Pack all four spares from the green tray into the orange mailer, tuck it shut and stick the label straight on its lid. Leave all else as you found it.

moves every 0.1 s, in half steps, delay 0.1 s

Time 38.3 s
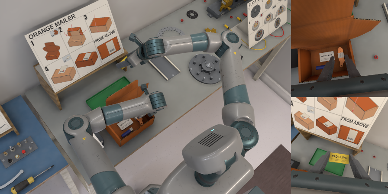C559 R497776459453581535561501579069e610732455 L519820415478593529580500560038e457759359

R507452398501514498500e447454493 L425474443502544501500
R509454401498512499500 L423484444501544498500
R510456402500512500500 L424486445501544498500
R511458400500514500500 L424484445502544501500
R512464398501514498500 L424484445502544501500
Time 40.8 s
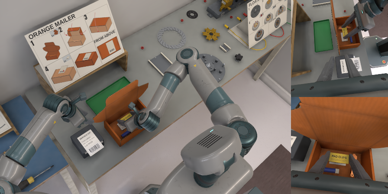C559 R502828410463581545577500564069e573755448 L462793391533590527563500423038e410739293

R499550502500500500510e503526497 L503498499
R502530501e501518496
hold
hold
hold
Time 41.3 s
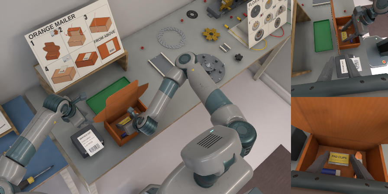C559 R502838411463581545577500564079e573762447 L462793390533590527564500423038e410739293

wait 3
R503498503 L502500501
hold
L504500501
L504498501
hold
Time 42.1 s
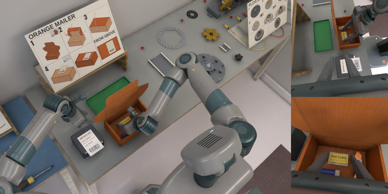C559 R502838411463581545577500564079e574761448 L462794391533590527564500423038e410739293

hold
R503468497
R504434495
R508396490500498500500e498432512
R511384483500494500497e498420512
R506392477501480498500e506414513
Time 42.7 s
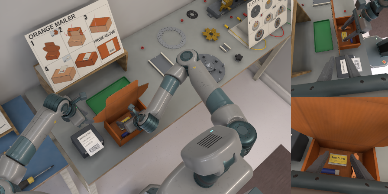C559 R502829411463581545577500564079e573756449 L462794391533590527564500423038e410739293

R502416477499468496491e521426512
R495444479500458494500e536436517
R492462482498454493494e541448515
R490474481498454493500e544458514
R489480483498454493493e545464512
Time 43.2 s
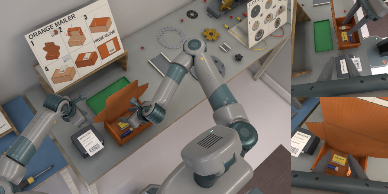C559 R502812406456582536560498580060e577740451 L462794391533590527564500423038e410739293

R489484483499454496500e546468513
R490488486499452496493
R495486490498452495500
R502488494498454493493
R510486502498454493500
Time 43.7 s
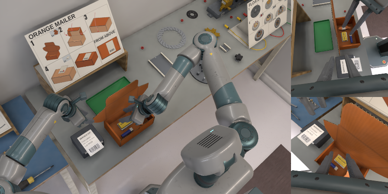C559 R500809403450585518528496596046e587733453 L462794391533590527564500423038e410739293

R521486508500454494500e566460505
R533482521500452494500e587458506
R548480531498454493500e599460502
R569476551498456495500e627466497
R587476566498460495500e644470491
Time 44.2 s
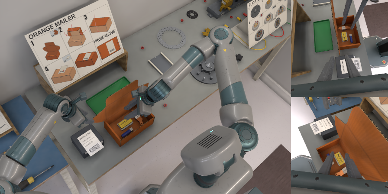C559 R504806406451587500493496600039e603724455 L462794391533590527564500423038e410739293

R598474576499462496500
R603474580499464496500
R603476580499464496500
R605476581499466496500e615516470
R602476582500466494500e600516471
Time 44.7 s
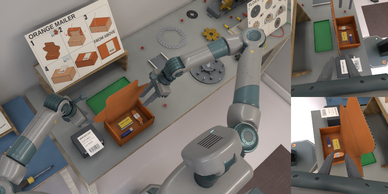C559 R525801422456589486465497594039e635722450 L463793391533590527564500423038e410739293

R597474584500466494500e578514473
R575474591500464494500e537510486
R540474594500464494500e497498501
R479480580502472494500
R429486555
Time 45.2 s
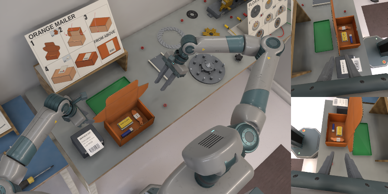C559 R543795442464590475442499582039e651725445 L463793391533591527564500423038e410739293

R426492526501492496500
R454496509
hold
hold
hold
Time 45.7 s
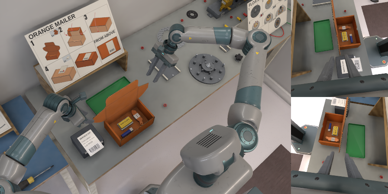C559 R533794449468590472436501577039e638722450 L462794391533590527564500423038e410739293

hold
hold
R497500497
hold
hold
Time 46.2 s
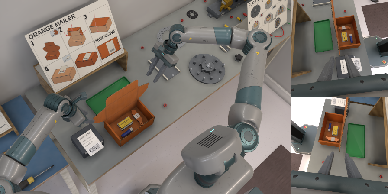C559 R533794449467591473436500577039e638722450 L463794391533591527564500423038e410739293

hold
L499498497
R498498499 L498498499
R497498501 L497498501 B498500500
R495498502 L497498503 B497500500
R494498504 L494498504 B495500500
R492496505 L492498505 B494500500
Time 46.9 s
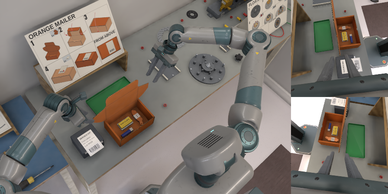C559 R533794449467591473436500577039e638722450 L462794391533591527564500423038e411739293

R490498509 L490498509 B493500500
R488498510 L488498510 B492500500
R486498514 L486498514 B491500499
R484498515 L484498515 B490500499
R483496517 L483498517 B489500500
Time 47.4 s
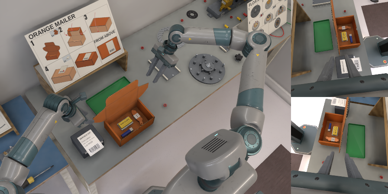C559 R533794449467590473436500577039e637722447 L462794391533591527564499423038e414739292

R480498520 L480498518 B487499500
R478498520e466494507 L480498520 B486499500
R479498522 L479498522 B486500499
R477498523 L478498524 B485500499
R473498526 L474500525 B485500500
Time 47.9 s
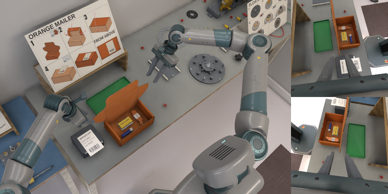C559 R533794449467590472436501577039e637721444 L463793391533590527563500423038e419739290

R473498526 L474498525 B484500500
R473498526 L473498526 B484500499
R473498528 L473498528 B483499499
R473496528 L474498529 B482499500
R472498530 L473498528 B482500500
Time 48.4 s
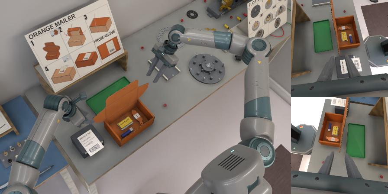C559 R533794449467590473437501577039e635722439 L463794391534590526563499422038e426740289

R471498528 L473498528 B482500500
R471498528 L471498528501498503500 B483500499
R471498528 L470498530 B482500499
R472498530 L473498528 B483500499
R473498528 L473498528 B483499500
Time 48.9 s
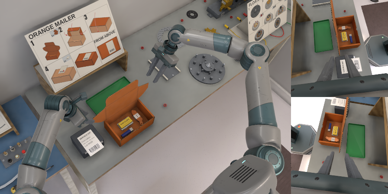C559 R533794449467590473437501577039e633723432 L463794391533591527564500423038e434740288

R473498528502500501500 L473498526 B483499500
R473498526e449502500 L475500527500500500500 B483500500
R474496525 L476498525e515494535 B484500499
R475496523 L475496523 B485500499
R477498523 L477498523 B486500500
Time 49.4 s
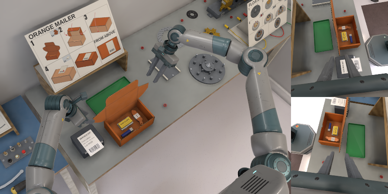C559 R533794449467590473436500577039e630724426 L463794391533591527563500423038e442740288

R478500524 L479498522 B487500500
R479498522 L480498520 B487500500
R480498518 L482498519 B488500500
R484496515 L484496515 B489500500
R484496513 L486496514 B490500499
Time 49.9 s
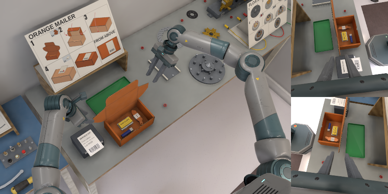C559 R533794449467590473437500577039e626725420 L462794391533591527563500423038e449739288

R486498514 L486498514 B491500499
R488498510 L487498512 B493499500
R488498509 L490498509 B494499500
R492500505 L493498506 B495500500
R496500505 L495498502 B496500500
